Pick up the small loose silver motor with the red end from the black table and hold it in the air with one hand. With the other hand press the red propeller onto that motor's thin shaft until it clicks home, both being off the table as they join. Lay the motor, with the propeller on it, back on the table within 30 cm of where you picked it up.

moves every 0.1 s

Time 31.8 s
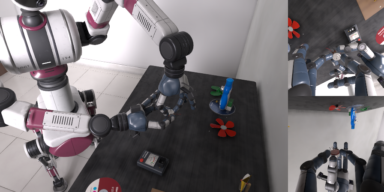C537 R521627389597501526474500597021t500477645i523599632m500516647r477599632e387610379 L523624389500600500414500450019t500521644i523422645m500484645r477422645e476537446

Ri500494505r500494505
Rt500510497i500494504m500487495r500494504
Ri500496503r500496503
Ri500497502r500497502
Ri500495503r500495503 Lt500490497m500516493
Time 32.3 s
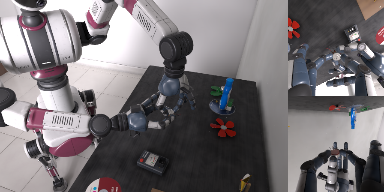C537 R521627389597501526474500597019t500479644i523591639m500515646r477591639e387610379 L523624389500600500414500450019t500521644i523422645m500484645r477422645e476537446

Ri500497502r500497502
Ri500497502r500497502 Lt500495499m500508497
Ri500497502r500497502 Lt500499500m500500501
Ri500498501r500498501 Lt500501500m500498500
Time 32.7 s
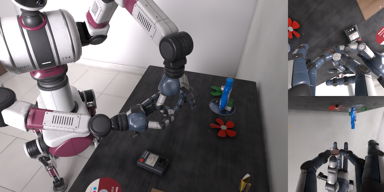C537 R521627389597501526474500597019t500479644i523587641m500515646r477587641e387610379 L523623389500600500414500450020t500522645i523422645m500484646r477422645e476537446

Lt500502500m500497500
Lt500503499
Ri500498501r500498501
Lm500499500
Lt500500501i500489494m500497500r500489494
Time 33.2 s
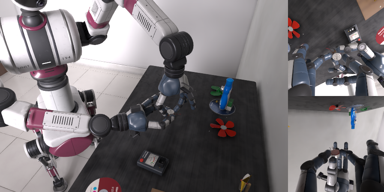C537 R521627389597501526474500597019t500479644i523584643m500515646r477584643e387610379 L523624389500600500414500450026t500525644i523422645m500481646r477422645e476537446

Lt500500501i500484491r500484491
Ri500498501r500498501 Li500481488m500497501r500481488
Li500487491r500487491
Li500491493r500491493
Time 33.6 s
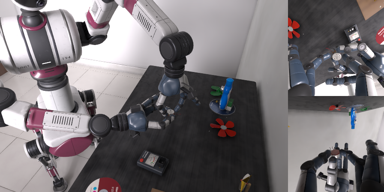C537 R521627389597501526474500597019t500479644i523583643m500515646r477583643e387610379 L523624389500600500414500450030t500525645i523403634m500478646r477403634e476537446

hold
Rt500520492i500501499m500471485r500501499 Li500497497r500497497
Rt500534482i500502499m500454467r500502499
Rt500542472i500500499m500446450r500500499
Ri500498501r500498501
